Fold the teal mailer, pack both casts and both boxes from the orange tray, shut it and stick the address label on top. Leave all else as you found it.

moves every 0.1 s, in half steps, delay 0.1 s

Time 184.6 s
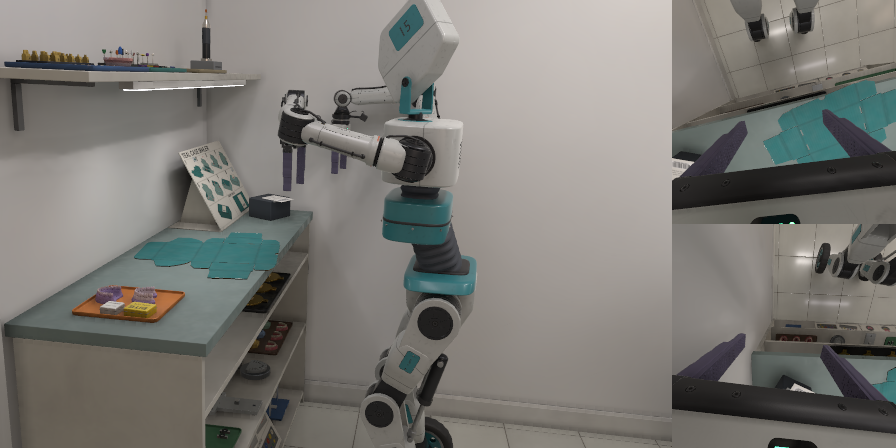C514 R508589831500600500476500403128e583516831 L471588733500600500477500403128e476534659

hold
B499500502
B497500509
B495500517
B492500526
R498500499 B490500534
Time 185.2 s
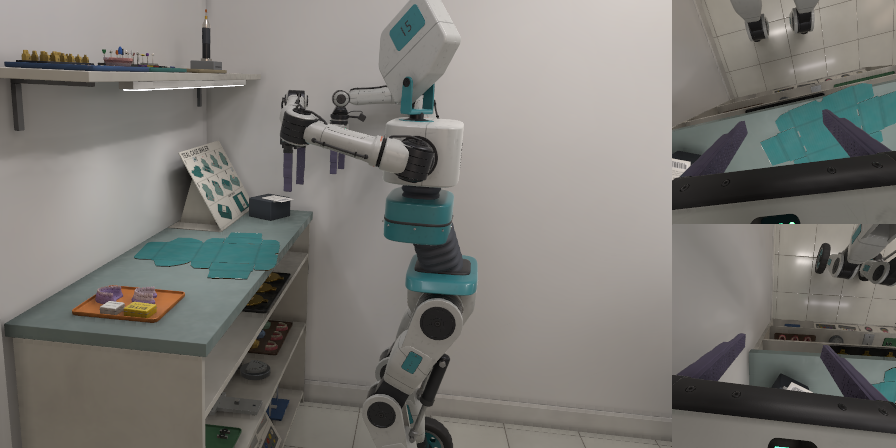C514 R505589829500600500479500402128e581516830 L472588730500600500479500402128e478534656

L499500497 B487499542
B485499550
B483499557
R499498497 B482499562
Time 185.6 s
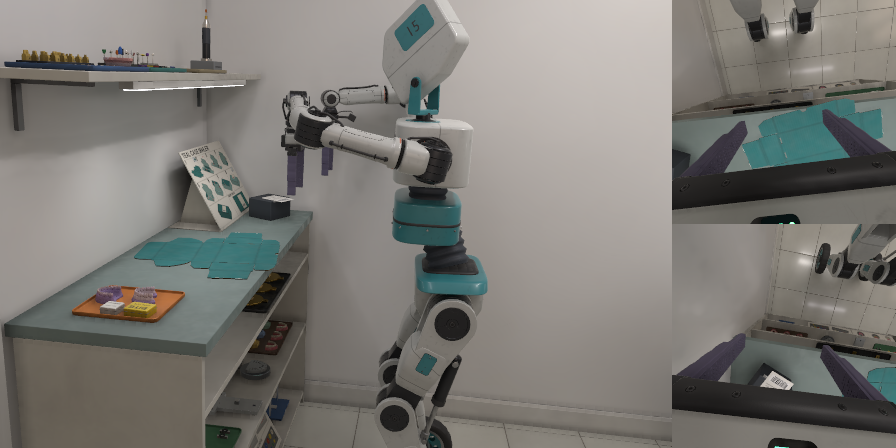C514 R495589818500600500491500400128e569516829 L474588715500600500492500400128e490534643

B480499567
B478499572
R500500500 B477498576
B477498579
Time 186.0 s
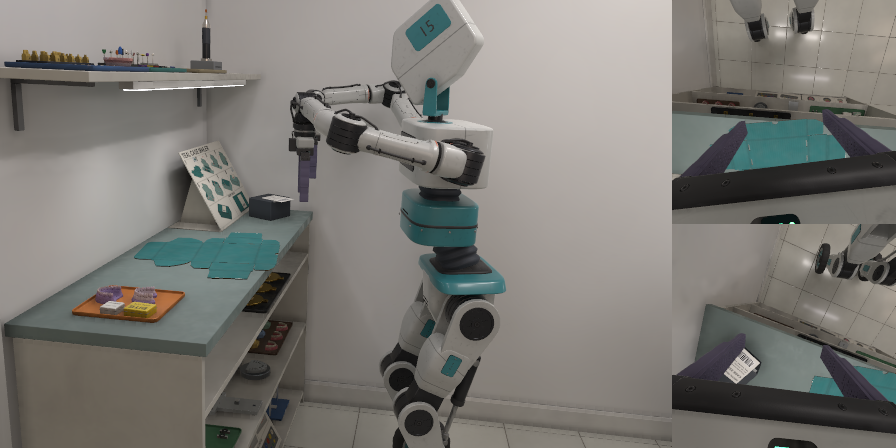C514 R481589798500600500512500401128e552516823 L482588693500600500512500401128e512534625

L500500500 B476498581
B476498581
B476498581
R500500500 B476498581
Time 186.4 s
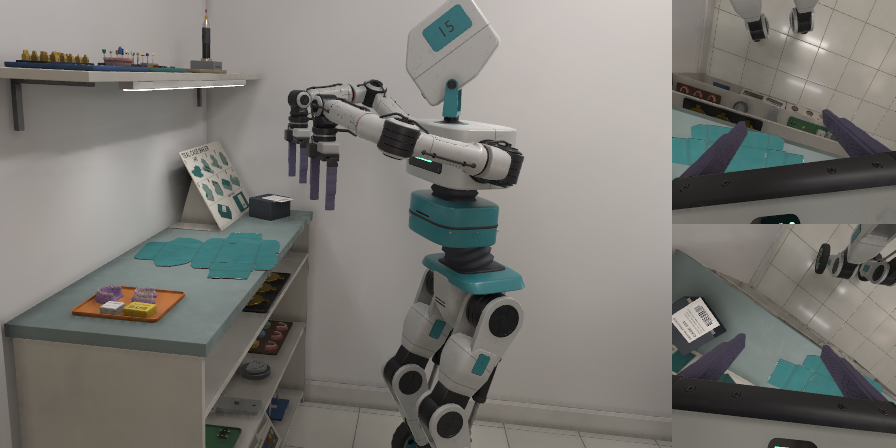C514 R471589770500600500535500406128e533516812 L497588668500600500536500407128e543535610

L500500500 B476499579
B477499576
B478499572
B480498568
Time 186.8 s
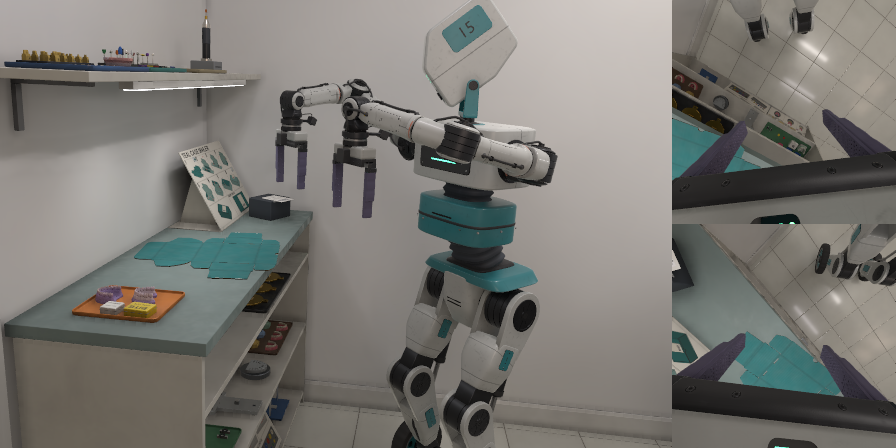C514 R468589742500600500557500418128e518515797 L517588649500600500557500418128e576535603

B482498563
L499500502 B483499557
R499500502 B485500550
R501500503 B487500542
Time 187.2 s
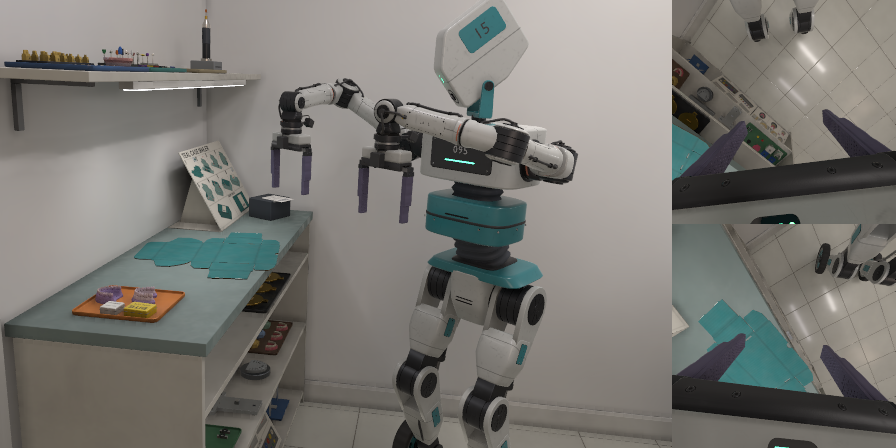C514 R469589721500600500570500429128e508515783 L534588638500600500570500429128e603535604

B490500535
B492500527
B495500518
R499500502 L499500502 B497500509
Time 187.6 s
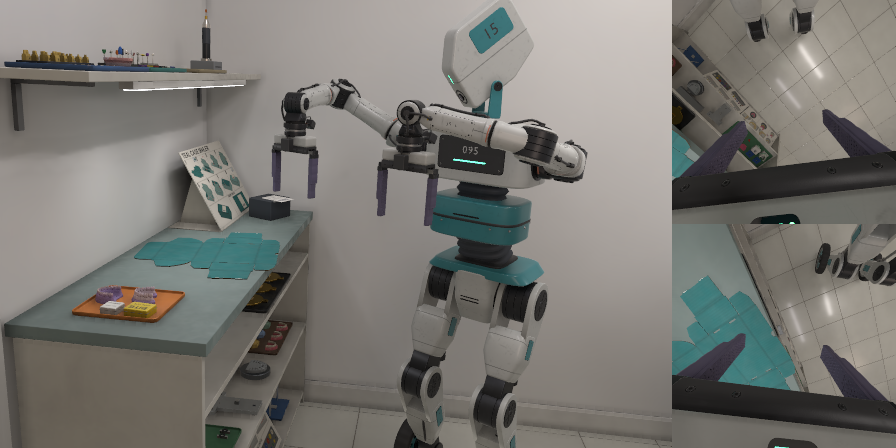C514 R473589706500600500579500439128e504516774 L549588633500600500579500439128e618534606

hold
L497500501
hold
hold
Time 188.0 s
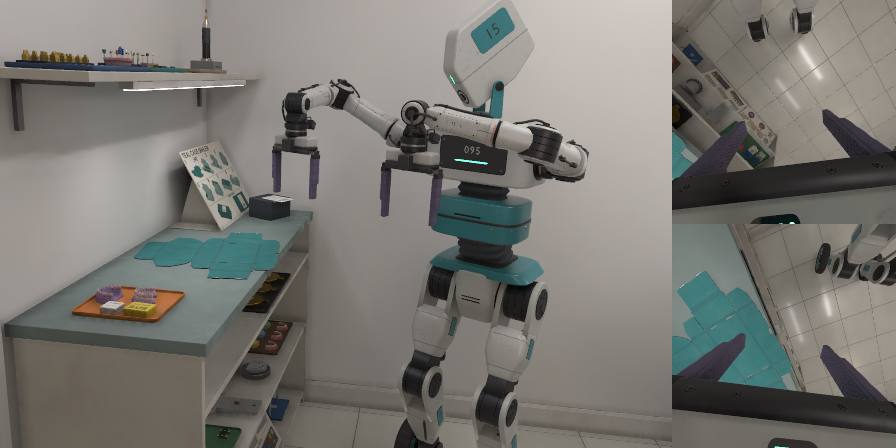C514 R474589704500600500580500440128e504516773 L550588632500600500580500440128e620534607

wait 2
L498500499
L495500497500502504500
L489502495500506507500
L481502493500508512500
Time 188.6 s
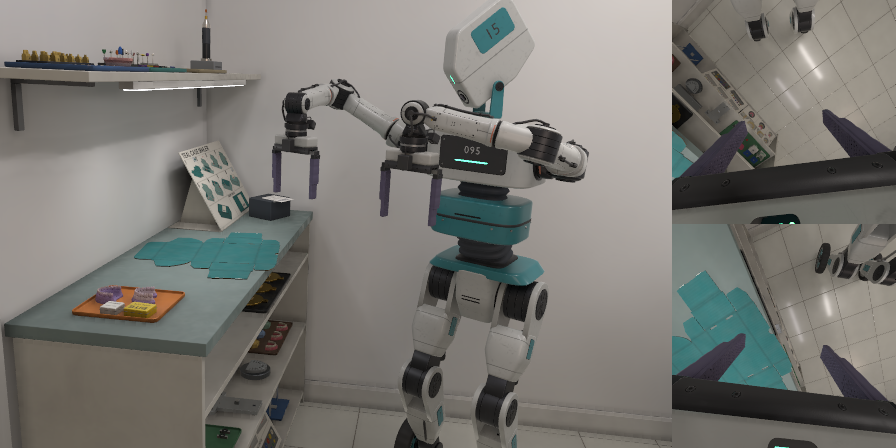C514 R474589704500600500580500440128e504516773 L549588632499600500580501440128e620535607

L474500489498510515500e510494495
L469498486497514520500e514494492
L463496484495516523500e518498490
L458494481495518527500e520504486
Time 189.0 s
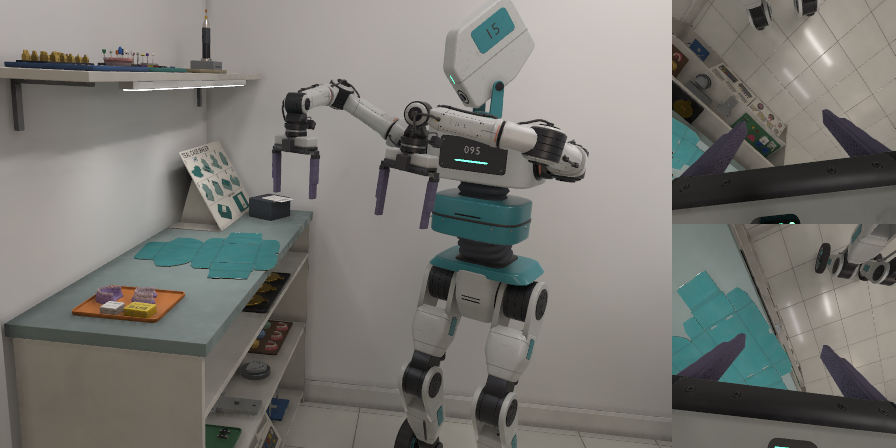C514 R474589704500600500580500440128e504516773 L545588630490599499575507435128e622534606

L453488481494522529500e523504486
L449484476490526531500e527500486
L446478474487528537500e530498485
L446470474483530539500e534502483
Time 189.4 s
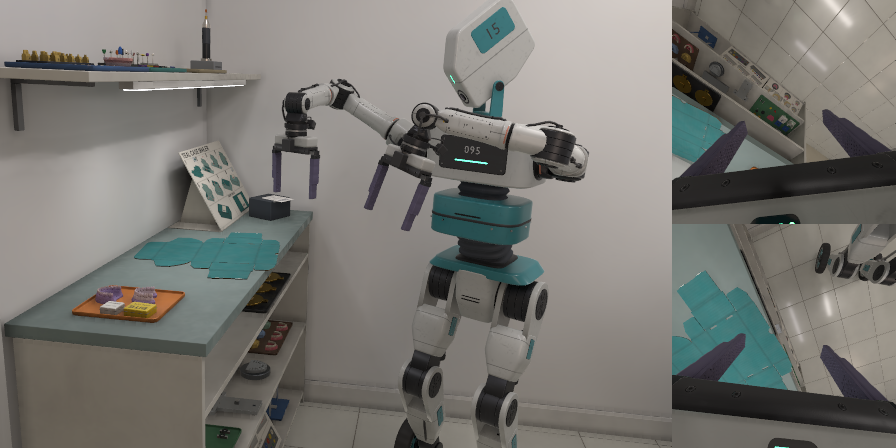C514 R474589704500600500580500440128e504516773 L534586625467594498559519421128e627535603

L446462474479534541500e536504482
L446456474475536545500e536508482
L448448473469538547500e541508483
L454442476462538547500e540508484
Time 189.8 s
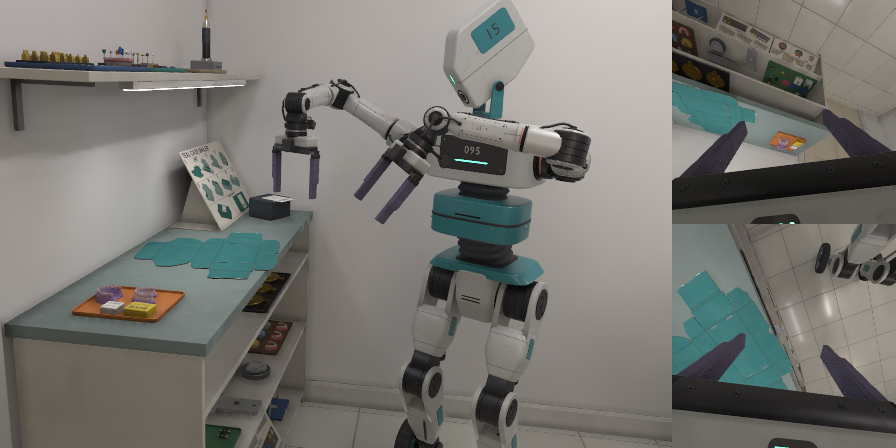C514 R474589704500600500580500440128e504516773 L522578619439579497530520407128e634535599

L460434478456538548500e543512484
L467430482451540550500e543518484
L477428488444540553500e544522485
L488424500439540554500e545520488
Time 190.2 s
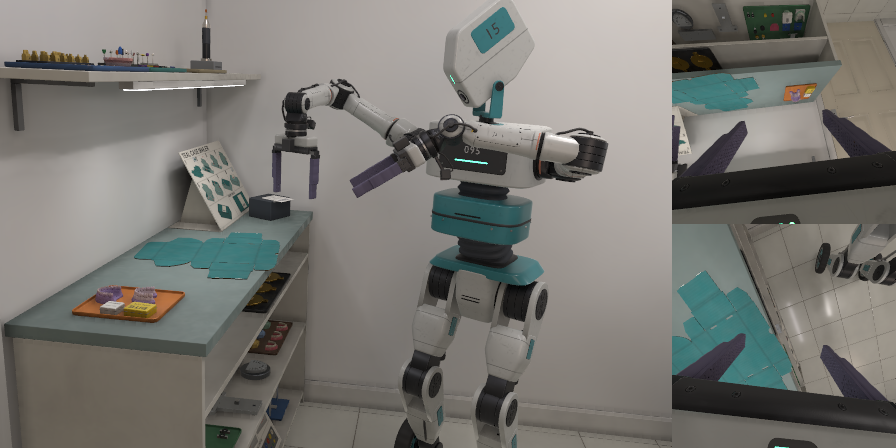C514 R474589704500600500580500440128e504516773 L514566615416555498501498400128e643538596

L501420514432540554500e544520489
L514418534428540557500e541526490
L529424555426540556500e540524492
L541432574428540552500
